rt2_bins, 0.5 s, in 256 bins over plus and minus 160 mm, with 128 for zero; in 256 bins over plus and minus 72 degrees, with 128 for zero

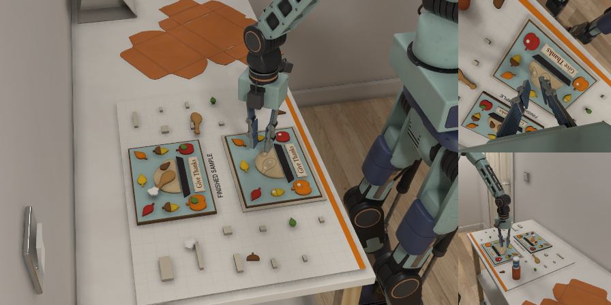R 424 -23 68, 0 1 -100, -80 60 0, 25. Base. Camera 711 1060 1018, -14 -74 -66, -98 20 -1

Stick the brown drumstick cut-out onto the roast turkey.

0 185 42 128 128 128 158 175 128 128 128
